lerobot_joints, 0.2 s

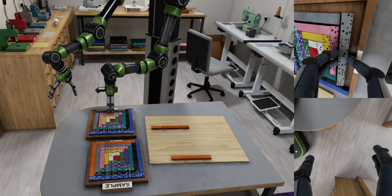R joints -9 45 40 14 -110 22, 685 -99 97, 20 2 -98, 96 -22 19, 126, tips 0 -75 146, 12 74 147, -12 74 147. L joints -10 10 86 17 -106 62, 534 150 40, 24 26 -94, -63 -69 -35, 15, tips 0 16 145, 12 -16 146, -12 -16 146. Torso joints 732. Base. Camera 1271 1047 828, -65 -55 -52, -67 75 4
{"right_j1.pos": -9.2, "right_j2.pos": 45.4, "right_j3.pos": 39.6, "right_j4.pos": 14.2, "right_j5.pos": -110.3, "right_j6.pos": 22.4, "right_grip.pos": 100, "right_thumb_x.pos": 0.0, "right_thumb_y.pos": -74.9, "right_thumb_z.pos": 145.6, "right_index_x.pos": 11.5, "right_index_y.pos": 73.6, "right_index_z.pos": 146.7, "right_middle_x.pos": -11.5, "right_middle_y.pos": 73.6, "right_middle_z.pos": 146.7, "left_j1.pos": -10.3, "left_j2.pos": 10.4, "left_j3.pos": 86.4, "left_j4.pos": 16.9, "left_j5.pos": -106.4, "left_j6.pos": 61.6, "left_grip.pos": 12, "left_thumb_x.pos": 0.0, "left_thumb_y.pos": 15.9, "left_thumb_z.pos": 145.0, "left_index_x.pos": 11.5, "left_index_y.pos": -16.2, "left_index_z.pos": 146.4, "left_middle_x.pos": -11.5, "left_middle_y.pos": -16.1, "left_middle_z.pos": 146.5, "t1.pos": 732.5, "forward.pos": 0.0, "left.pos": 0.0, "turn_left.pos": 0.0}

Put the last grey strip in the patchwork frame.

{"right_j1.pos": -9.2, "right_j2.pos": 45.5, "right_j3.pos": 39.5, "right_j4.pos": 14.2, "right_j5.pos": -110.2, "right_j6.pos": 22.4, "right_grip.pos": 100, "right_thumb_x.pos": 0.0, "right_thumb_y.pos": -74.8, "right_thumb_z.pos": 145.6, "right_index_x.pos": 11.5, "right_index_y.pos": 73.6, "right_index_z.pos": 146.8, "right_middle_x.pos": -11.5, "right_middle_y.pos": 73.6, "right_middle_z.pos": 146.8, "left_j1.pos": -9.8, "left_j2.pos": 10.4, "left_j3.pos": 86.3, "left_j4.pos": 16.9, "left_j5.pos": -106.4, "left_j6.pos": 61.0, "left_grip.pos": 0, "left_thumb_x.pos": 0.0, "left_thumb_y.pos": 8.0, "left_thumb_z.pos": 142.5, "left_index_x.pos": 11.5, "left_index_y.pos": -10.3, "left_index_z.pos": 144.5, "left_middle_x.pos": -11.5, "left_middle_y.pos": -8.4, "left_middle_z.pos": 143.7, "t1.pos": 732.5, "forward.pos": -0.1, "left.pos": -0.1, "turn_left.pos": 0.0}
